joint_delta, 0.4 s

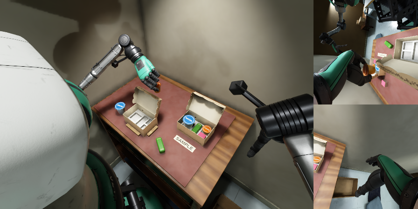R joints 84 37 -64 111 -126 96 -117, 510 -80 296, 0 0 -100, 100 0 0, 96, tips 15 -12 123, 21 106 124, 4 106 125, -13 107 122, -28 104 102. L joints -1 54 30 109 110 -96 -103, 390 351 232, 51 -25 -82, 32 94 -9, 20, tips 15 -22 124, 15 -70 125, 7 -44 66, -10 -41 59, -21 -41 53. Torso joints 287. Base. Camera 180 -144 687, 26 63 -73, 89 -45 -7

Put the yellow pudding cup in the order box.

R500500500500499500500500 L328366666614514464453485t500493499i501506499m500500500r500500500l500500500 B500500500
